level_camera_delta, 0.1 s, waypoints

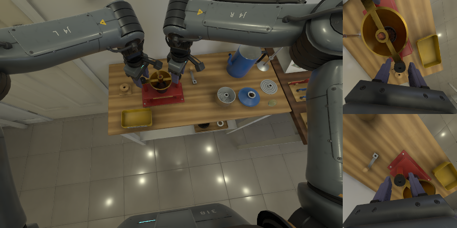R 30 521 353, 0 100 0, -46 0 -89, 47. L -128 522 332, 0 100 0, -46 0 -89, 47. Base. Camera 1490, 0 95 31, 100 0 0

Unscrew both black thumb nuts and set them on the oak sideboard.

R500500500500499500460 L500499500501499500460 B500500500
